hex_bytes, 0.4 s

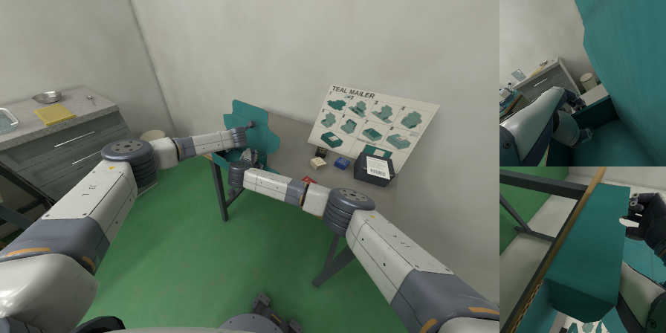R 44 505 556, 74 48 47, -55 1 84, 0, tips 16 35 106, 20 49 107, 7 45 61, -10 43 56, -22 41 51. L -125 487 644, -7 94 34, 73 28 -62, 31, tips 15 -24 124, 24 -70 125, 7 -70 125, -10 -40 68, -22 -40 58. Base. Head 6 44. Camera 1340, 0 69 72, 100 0 0

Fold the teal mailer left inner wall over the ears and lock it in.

7F97D67E570B981753F457F97938117E887D8197FF80A8078008008008008008008667AC6597987FC971A537FD8178008008008007FF7F480080180B7DD80780480F800800800800800
